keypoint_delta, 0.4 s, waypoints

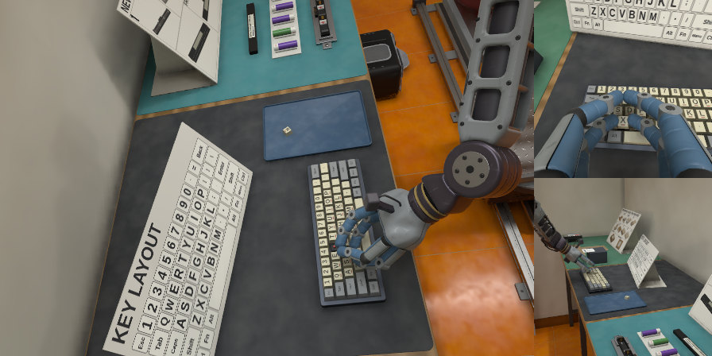R 4 671 298, -73 68 -8, -10 1 100, 0, tips 18 -6 146, 18 7 146, -18 13 147, -18 -14 147. Base. Camera 731, -17 81 56, 98 21 0

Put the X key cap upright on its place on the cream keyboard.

R500506500499501500499500500t500501500i500497499m500493498r500505498 B500500500
